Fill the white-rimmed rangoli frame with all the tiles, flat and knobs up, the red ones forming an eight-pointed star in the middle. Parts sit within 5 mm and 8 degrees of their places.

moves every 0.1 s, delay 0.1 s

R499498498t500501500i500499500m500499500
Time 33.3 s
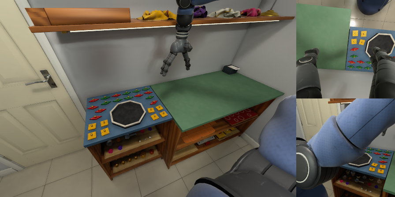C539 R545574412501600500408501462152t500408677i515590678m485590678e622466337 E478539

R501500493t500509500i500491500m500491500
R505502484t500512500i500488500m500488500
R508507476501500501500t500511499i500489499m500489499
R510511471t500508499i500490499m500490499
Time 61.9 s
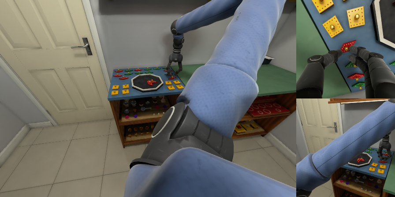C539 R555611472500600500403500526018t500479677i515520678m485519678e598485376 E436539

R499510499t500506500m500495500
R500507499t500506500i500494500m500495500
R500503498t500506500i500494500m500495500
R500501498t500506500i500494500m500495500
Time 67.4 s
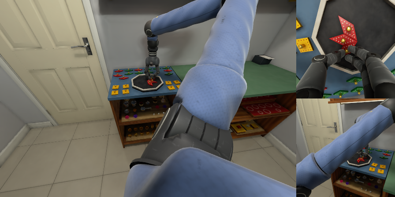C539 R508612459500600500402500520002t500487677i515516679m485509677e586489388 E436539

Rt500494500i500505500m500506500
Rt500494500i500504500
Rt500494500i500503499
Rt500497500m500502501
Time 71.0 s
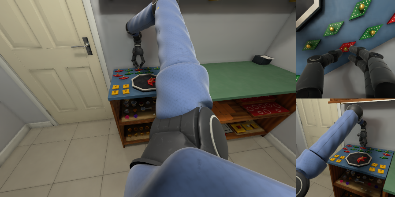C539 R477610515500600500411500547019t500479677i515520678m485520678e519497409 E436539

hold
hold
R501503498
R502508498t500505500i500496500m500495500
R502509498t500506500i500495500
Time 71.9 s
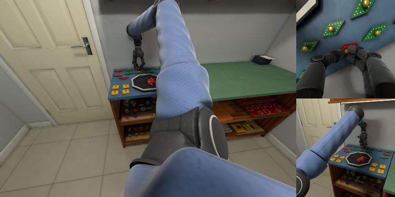C539 R478615515500600500411500546007t500485677i515515678m485514678e521499410 E436539

R501501498t500502499i500499499m500497499
R501502498t500504498i500496499
R501503499i500496499
hold
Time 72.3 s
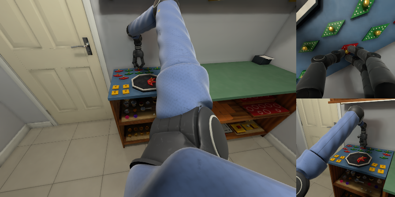C539 R478615515500600500411500546002t500488676i515515678m485509678e521500411 E436539

hold
R500496499
R500489498
R501479495500497500500
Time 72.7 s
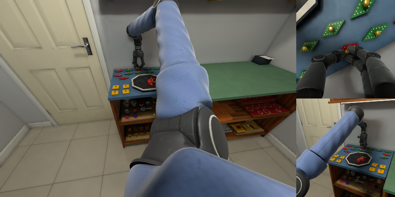C539 R478615515500600500411500546002t500488676i515515679m485509677e520500411 E436539

R502471490500493500500i500495498
R504472483500489500500
R506480476500486500500
R509487469500483499500
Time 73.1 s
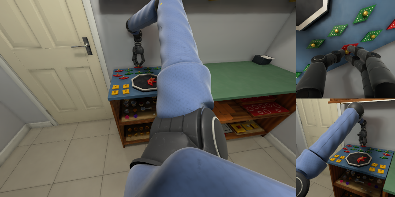C539 R478606511500600500407500538001t500488676i515514678m485509677e523492407 E436539

R510491463500482499500
R510494458500482500500
R510497455499482500500e530483486
R511498455499482500500e526484486
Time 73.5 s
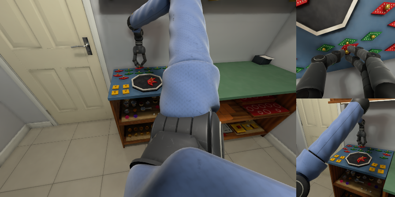C539 R482603495500600501401500510001t500488676i515514678m485509677e541480399 E436539

R511498455499483499500
R511498455499483500500
R510498455499482500500
R511498455499482500500
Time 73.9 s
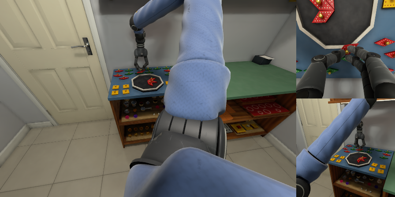C539 R487603476500600501401500484001t500488676i515514678m485509677e554473391 E436539

R511498455499482499500
R511498456500482499500e517486482
R510498456500482500500e516486482
R510498458499483500500
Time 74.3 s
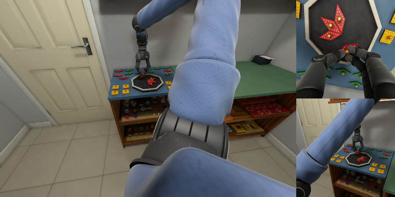C539 R491603460500600501408500462001t500488676i515514678m485509677e561468385 E436539

R509499463499483500500
R507502472499484500500
R505505481499486500500
R503509488499490500500
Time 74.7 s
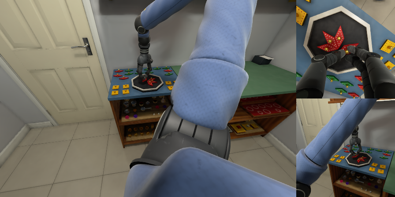C539 R494603445500600501420500440001t500488676i515514678m485509677e568463377 E436539

R502511493499495500500
R501508497
R501505499
R500501499
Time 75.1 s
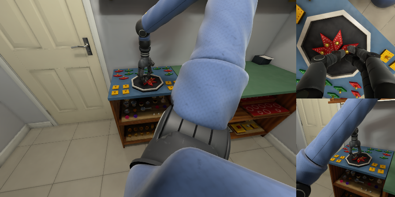C539 R495608442500600499426499433001t500488676i515514678m485509677e568464378 E436539

hold
hold
hold
R501499499
R501499499501499500500
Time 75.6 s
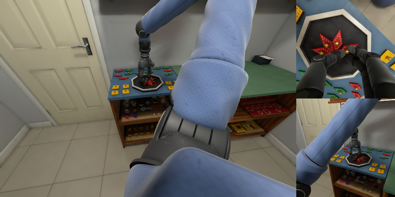C539 R495609442500600499426499433001t500488676i515514678m485509677e568464379 E436539

hold
R500498498500500500500
hold
R500498499
hold
